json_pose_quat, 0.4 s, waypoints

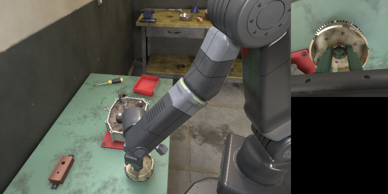R 456 184 74, 0 0 -100, -10 99 -1, 28. Camera 278 477 676, 34 -69 -64, -90 -43 -1
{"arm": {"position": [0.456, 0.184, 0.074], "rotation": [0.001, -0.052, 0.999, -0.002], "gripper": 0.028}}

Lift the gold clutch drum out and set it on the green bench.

{"arm": {"position": [0.453, 0.188, 0.034], "rotation": [-0.001, 0.019, 1.000, 0.000], "gripper": 0.000}}
